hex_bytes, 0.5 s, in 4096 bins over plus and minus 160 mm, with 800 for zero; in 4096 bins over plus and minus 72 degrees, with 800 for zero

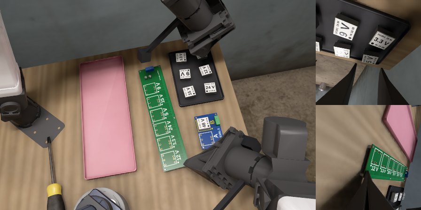R 16 543 112, -61 62 49, -53 -78 34, 0. L 52 516 374, 47 87 14, -28 0 96, 38. Camera 562, -8 91 41, 100 9 0

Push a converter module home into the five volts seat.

800800800800800800FFF8427F38A87F07DB7FD7E4
